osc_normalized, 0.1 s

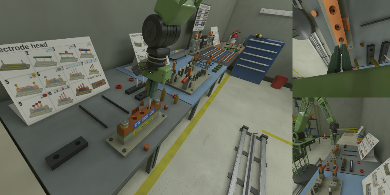R 733 -64 142, 0 0 -100, 99 12 0, 7. Base. Camera 444 304 446, 54 -64 -55, -71 -70 12

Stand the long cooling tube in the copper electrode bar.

[0.000, 0.000, 0.000, 0.000, 0.000, 0.000, 0.68, 0.000, 0.000, 0.000]
